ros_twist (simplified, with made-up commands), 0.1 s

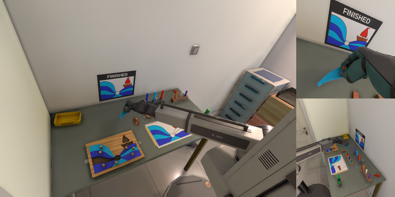R 581 585 78, 18 36 -92, 98 4 20, 7, tips 15 36 121, 24 58 122, 7 58 122, -8 29 71, -17 30 63. Base. Camera -214 667 851, 75 -23 -62, -18 -97 14

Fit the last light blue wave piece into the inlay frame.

twist: {linear: {x: -0.110, y: 0.051, z: 0.003}, angular: {x: -0.01, y: 0.01, z: 0.70}}
gripper: {position: 0.000}
thumb: {thumb_x: 0.000, thumb_y: 0.000, thumb_z: 0.000}
index: {index_x: 0.000, index_y: 0.000, index_z: 0.000}
middle: {middle_x: 0.000, middle_y: 0.000, middle_z: 0.000}
ring: {ring_x: 0.000, ring_y: 0.000, ring_z: 0.000}
little: {little_x: 0.000, little_y: 0.000, little_z: 0.000}
cmd_vel: {linear: {x: 0.000, y: 0.000}, angular: {z: 0.00}}
